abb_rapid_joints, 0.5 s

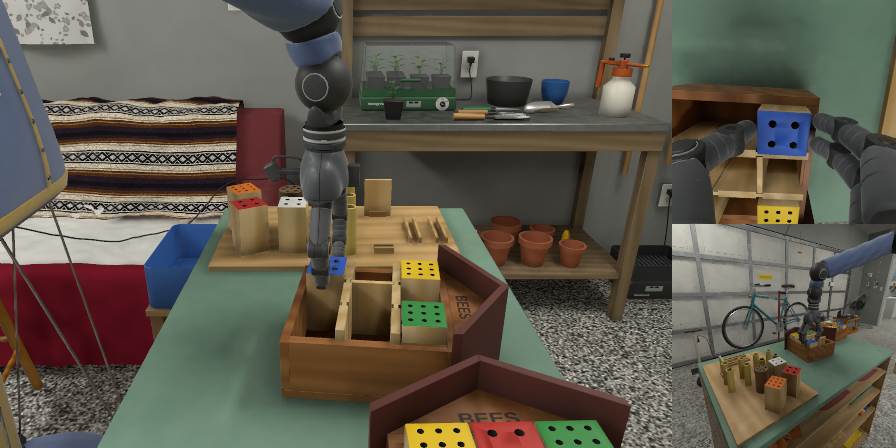R joints 118 37 -125 113 -66 14 79, 712 -217 951, 0 0 -100, 12 99 0, 64, tips 0 -44 176, 15 43 178, -15 43 178. Torso joints 663. Base. Camera 719 -958 1319, 1 92 -38, 100 -1 0
MoveAbsJ [118.3,37.3,-125.0,113.1,-65.9,13.7,78.8], vmax, fine, tool0;
g_MoveTo 64.4;
Set_thumb [0.0,-44.1,176.3];
Set_index [15.2,42.7,177.7];
Set_middle [-15.2,42.8,177.9];
Set_torso [662.6];
Set_base [0.0,0.0,0.0];

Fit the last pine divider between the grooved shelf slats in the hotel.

MoveAbsJ [121.1,34.2,-122.7,111.7,-67.8,18.2,80.7], vmax, fine, tool0;
g_MoveTo 65.3;
Set_thumb [0.0,-44.8,176.3];
Set_index [15.2,42.6,177.8];
Set_middle [-15.2,42.7,177.9];
Set_torso [661.0];
